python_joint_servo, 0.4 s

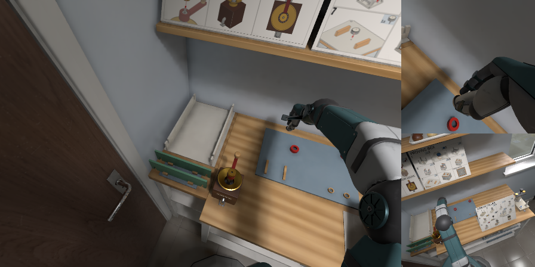R joints -54 41 81 20 0, 452 568 199, 1 1 -100, 59 81 1, 12, tips 16 33 124, 21 59 125, 4 60 125. Torso joints 706. Base. Head 72 54. Camera -37 242 787, 18 55 -81, 95 -31 0
arm.servo_j([-0.945, 0.718, 1.406, 0.357, -0.001])
arm.gripper.move(0.012)
arm.move_thumb(0.016, 0.033, 0.124)
arm.move_index(0.021, 0.059, 0.125)
arm.move_middle(0.004, 0.060, 0.125)
torso.move(0.706)
base.move(0.000, 0.000, 0.000)
head.move(1.250, 0.948)

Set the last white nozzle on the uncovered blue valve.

arm.servo_j([-0.931, 0.458, 1.595, 0.438, 0.001])
arm.gripper.move(0.000)
arm.move_thumb(0.016, 0.042, 0.122)
arm.move_index(0.021, 0.054, 0.123)
arm.move_middle(0.004, 0.055, 0.124)
head.move(1.248, 0.948)
